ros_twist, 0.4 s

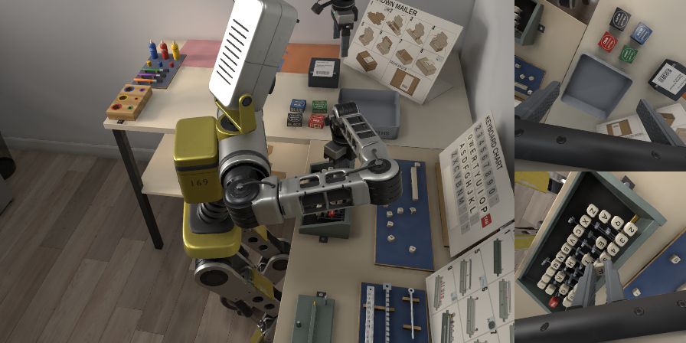R 331 39 95, 1 0 -100, 82 57 1, 14. L 388 392 316, 0 0 -100, 0 100 0, 110. Base. Camera 73 -932 1051, 1 73 -69, 99 -7 -7

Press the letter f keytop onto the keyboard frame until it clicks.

right_twist: {linear: {x: -0.076, y: 0.020, z: -0.024}, angular: {x: 0.00, y: 0.01, z: 1.35}}
right_gripper: {position: 0.000}
left_twist: {linear: {x: 0.000, y: 0.000, z: 0.000}, angular: {x: 0.00, y: 0.00, z: 0.00}}
left_gripper: {position: 0.110}
cmd_vel: {linear: {x: 0.000, y: 0.000}, angular: {z: 0.000}}
